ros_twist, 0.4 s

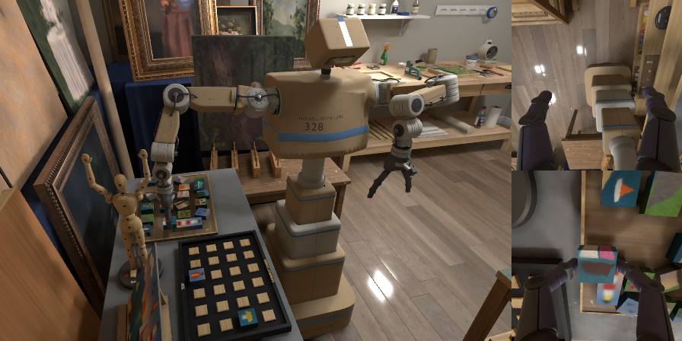R 119 -654 816, 1 -1 -100, -100 1 -1, 46, tips 0 -31 146, 0 31 147. L 395 104 1023, 0 0 -100, 0 -100 0, 126, tips 0 75 146, 0 -74 147. Base. Camera 1184 -593 1648, -83 23 -50, 25 97 2

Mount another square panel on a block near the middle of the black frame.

right_twist: {linear: {x: 0.159, y: 0.211, z: 0.009}, angular: {x: 0.00, y: 0.00, z: 0.00}}
right_gripper: {position: 0.031}
right_thumb: {thumb_x: 0.000, thumb_y: 0.000, thumb_z: 0.000}
right_index: {index_x: 0.000, index_y: 0.000, index_z: 0.000}
left_twist: {linear: {x: 0.000, y: 0.000, z: 0.000}, angular: {x: 0.00, y: 0.00, z: 0.00}}
left_gripper: {position: 0.126}
left_thumb: {thumb_x: 0.000, thumb_y: 0.000, thumb_z: 0.000}
left_index: {index_x: 0.000, index_y: 0.000, index_z: 0.000}
cmd_vel: {linear: {x: 0.000, y: 0.000}, angular: {z: 0.000}}
